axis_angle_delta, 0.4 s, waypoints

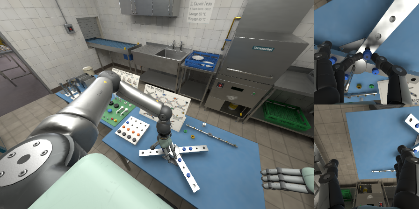R 397 -323 335, 0 0 -100, 0 100 0, 126, tips 0 -75 145, 23 74 147, 0 74 147, -23 74 147. L 406 153 105, -3 -7 -100, 41 91 -7, 17, tips 0 19 144, 23 -80 144, 0 -15 146, -23 -89 140. Base. Head 30 43. Camera 126 40 784, 63 37 -69, 50 -86 0

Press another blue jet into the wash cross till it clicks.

right position: 0.0 0.0 0.0; rotation: -1.00 -0.07 -0.05 0.1; thumb: 0.0 0.0 0.0; index: 0.0 0.0 0.0; middle: 0.0 0.0 0.0; ring: 0.0 0.0 0.0
left position: 0.0 0.0 -1.7; rotation: -0.38 -0.93 0.01 0.1; gripper: 0.2; thumb: 0.0 -0.8 -0.3; index: 0.0 0.0 0.0; middle: 0.0 1.4 -0.5; ring: 0.0 0.0 0.0
base: 0.0 0.0 0.0
